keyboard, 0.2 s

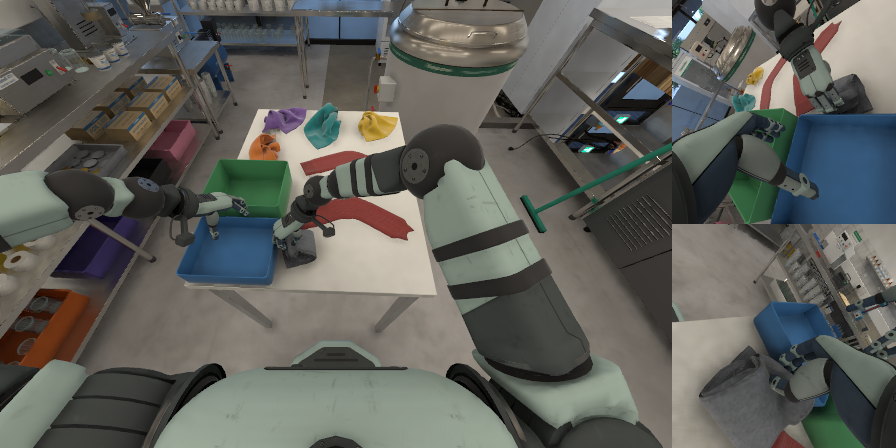R -127 561 308, 0 100 1, -95 0 -32, 8, tips 13 33 102, 18 53 104, 3 55 104, -10 54 102. L -261 465 312, -1 100 -1, -61 -1 -79, 80, tips 12 7 104, 17 -86 105, 3 -86 105, -11 -86 103. Base. Head 0 56. Camera 1412, 0 83 56, 100 0 0

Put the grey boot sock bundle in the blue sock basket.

R> a1 z2 thumb -1 -5 2 index 0 2 1 ring 0 -1 0
